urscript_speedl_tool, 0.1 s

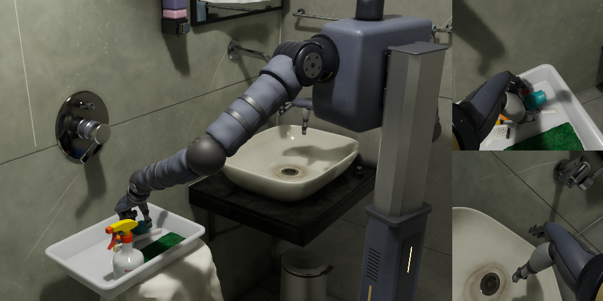R 248 678 1937, -34 90 26, -72 -43 54, 96, tips 15 -12 123, 21 106 124, 4 106 125, -13 107 122, -28 104 102. L -268 840 1481, 20 96 20, 79 -4 -61, 33, tips 15 -13 124, 15 -79 125, 6 -43 74, -10 -40 66, -21 -39 59. Base. Camera 1622, 0 38 93, 100 0 0

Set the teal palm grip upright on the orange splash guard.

speedl(in_tool([0.000, 0.000, 0.000, 0.00, 0.00, 0.00]), a=5) # right
rq_move(0) # right
set_thumb([0.000, 0.000, 0.000]) # right
set_index([0.000, 0.000, 0.000]) # right
set_middle([0.000, 0.000, 0.000]) # right
set_ring([0.000, 0.000, 0.000]) # right
set_little([0.000, 0.000, 0.000]) # right
speedl(in_tool([-0.013, -0.002, 0.048, 0.00, 0.00, 0.00]), a=5) # left
rq_move(173) # left
set_thumb([0.000, 0.014, 0.000]) # left
set_index([0.000, -0.016, 0.000]) # left
set_middle([0.000, 0.000, 0.000]) # left
set_ring([0.000, 0.000, 0.000]) # left
set_little([0.000, 0.000, 0.000]) # left
set_base([0.000, 0.000, 0.00])
